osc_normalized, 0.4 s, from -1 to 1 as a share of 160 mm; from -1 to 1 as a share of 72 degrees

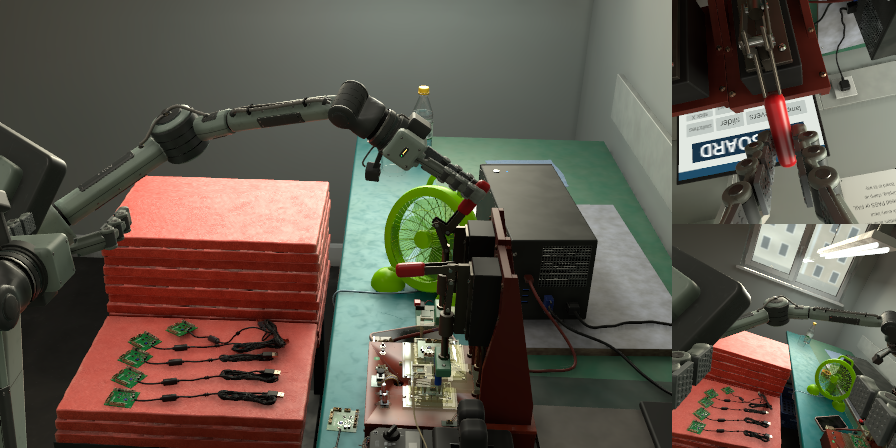R 322 -74 706, 6 100 -7, 99 -5 13, 116. L 843 277 607, 83 0 -56, 0 100 0, 16. Camera 709 -1026 1186, -6 89 -45, 100 7 0

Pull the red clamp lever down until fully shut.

[0.000, 0.000, 0.000, 0.000, 0.000, 0.000, -1.00, -0.315, 0.003, 0.064, 0.000, 0.000, 0.000, 1.00]
